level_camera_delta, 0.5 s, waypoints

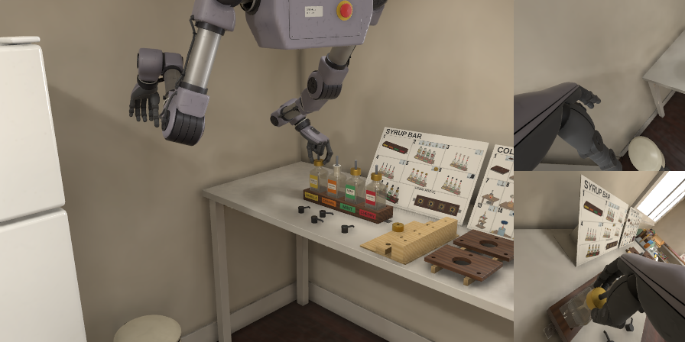R 224 538 1905, 0 100 0, 91 0 -43, 34, tips 7 22 124, 22 69 125, 5 72 126, -12 43 56, -28 40 51. L -350 307 1619, 0 100 0, 43 0 -90, 96, tips 15 12 123, 26 -105 124, 5 -106 125, -16 -106 122, -40 -102 103. Base. Camera 703, -1 29 96, 100 4 0

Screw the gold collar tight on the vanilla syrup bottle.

R500500499500453500517t507492501i501510501m500507500r500498509l501498507 L500500500t500500500 B500500500
